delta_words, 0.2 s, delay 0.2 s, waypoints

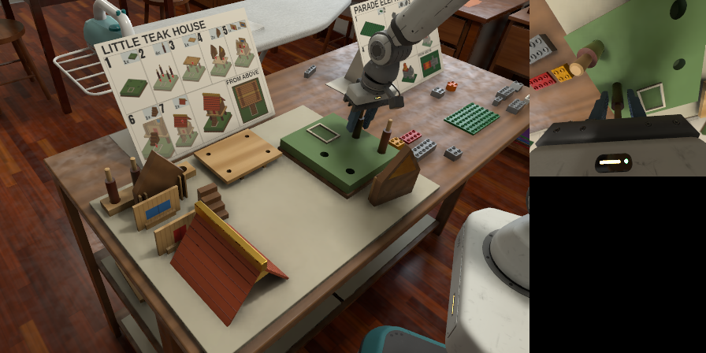R 262 566 862, -8 98 16, -91 0 -41, 34. Base. Camera 651, 3 66 75, 100 -5 0

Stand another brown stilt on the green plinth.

R left 3 up 73 near 2 tipaway 0
